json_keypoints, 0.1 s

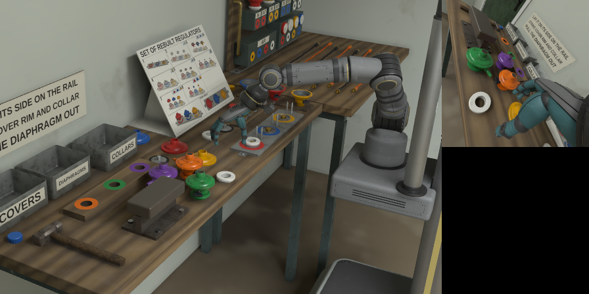R 427 392 103, -1 0 -100, 87 50 0, 66, tips 12 0 105, 20 79 105, 5 78 105. Base. Camera -239 1887 850, 38 -82 -42, -90 -44 4
{"arm": {"points": [427.3, 392.0, 223.0, 389.2, 371.0, 103.2, 464.0, 413.6, 102.8], "thumb": [12.3, -0.3, 104.7], "index": [20.4, 78.6, 105.3], "middle": [5.2, 78.3, 105.3]}, "base": [0.0, 0.0, 0.000]}

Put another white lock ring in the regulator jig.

{"arm": {"points": [420.1, 413.5, 227.5, 379.7, 399.7, 107.3, 461.4, 427.3, 107.6], "thumb": [12.3, 0.2, 104.6], "index": [20.3, 78.8, 105.3]}, "base": [0.1, 0.0, 0.000]}
